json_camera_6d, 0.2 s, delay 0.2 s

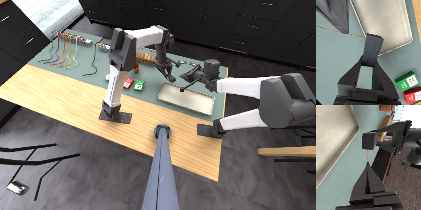R 148 -185 674, -49 -47 74, -47 -58 -67, 0. L 66 -193 699, 16 59 79, -81 53 -23, 30. Camera 622, 0 -41 -91
{"right": {"position": [0.148, -0.185, 0.674], "rotation": [-0.740, 0.669, -0.064, -0.465, -0.579, -0.670], "gripper": 0.000}, "left": {"position": [0.066, -0.193, 0.699], "rotation": [0.559, 0.610, -0.562, -0.814, 0.533, -0.232], "gripper": 0.030}}

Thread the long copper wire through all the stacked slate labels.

{"right": {"position": [0.136, -0.179, 0.671], "rotation": [-0.719, 0.691, -0.076, -0.472, -0.566, -0.677], "gripper": 0.000}, "left": {"position": [0.066, -0.193, 0.699], "rotation": [0.560, 0.610, -0.560, -0.814, 0.533, -0.233], "gripper": 0.026}}
